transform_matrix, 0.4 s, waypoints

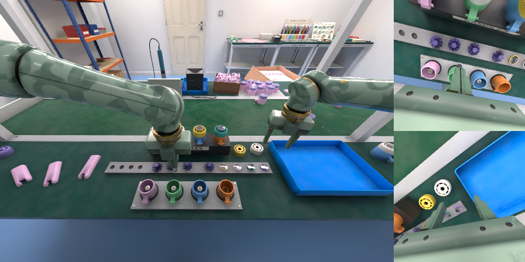R 568 -298 94, -1 0 -100, -34 -94 0, 66. L 471 72 101, 0 0 -100, 0 -100 0, 1. Base. Head 0 42. Camera 232 0 454, 74 0 -67, 0 -100 0
right matrix: 0.940 -0.340 -0.009 0.568 -0.340 -0.940 0.002 -0.298 -0.009 0.001 -1.000 0.094; gripper: 0.066
left matrix: 1.000 -0.004 -0.004 0.471 -0.004 -1.000 0.004 0.072 -0.004 -0.004 -1.000 0.101; gripper: 0.001
base: 0.000 0.000 0.000
head: 0.001 0.734

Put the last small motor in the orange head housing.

right matrix: 0.940 -0.340 -0.008 0.568 -0.340 -0.940 0.003 -0.298 -0.009 0.000 -1.000 0.094
left matrix: 1.000 -0.006 -0.004 0.424 -0.006 -1.000 -0.002 -0.085 -0.004 0.002 -1.000 0.110; gripper: 0.000
head: 0.003 0.733
